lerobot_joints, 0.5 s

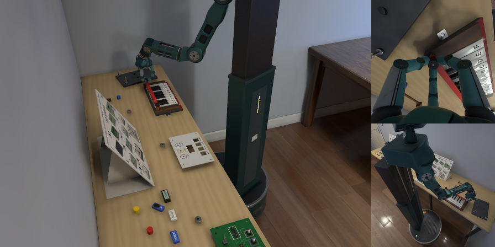R joints -33 18 84 -20 -68 -148, 487 221 65, -1 0 -100, -100 -5 1, 18, tips 0 -17 151, 16 9 151, -14 8 150. Torso joints 756. Base. Camera -978 1177 954, 62 -53 -58, -67 -74 -3
{"j1.pos": -32.8, "j2.pos": 18.0, "j3.pos": 83.9, "j4.pos": -20.1, "j5.pos": -67.6, "j6.pos": -148.4, "grip.pos": 12, "thumb_x.pos": 0.0, "thumb_y.pos": -17.4, "thumb_z.pos": 151.1, "index_x.pos": 15.6, "index_y.pos": 9.0, "index_z.pos": 150.9, "middle_x.pos": -13.7, "middle_y.pos": 7.9, "middle_z.pos": 150.2, "t1.pos": 755.9, "forward.pos": 0.0, "left.pos": 0.0, "turn_left.pos": 0.0}

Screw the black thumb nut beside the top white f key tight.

{"j1.pos": -37.2, "j2.pos": 28.3, "j3.pos": 67.7, "j4.pos": -39.9, "j5.pos": -93.8, "j6.pos": -94.9, "grip.pos": 2, "thumb_x.pos": 0.0, "thumb_y.pos": 8.2, "thumb_z.pos": 136.3, "index_x.pos": -14.4, "index_y.pos": -9.0, "index_z.pos": 128.0, "middle_x.pos": 13.1, "middle_y.pos": -7.4, "middle_z.pos": 130.1, "t1.pos": 756.0, "forward.pos": 0.1, "left.pos": 0.0, "turn_left.pos": 0.0}
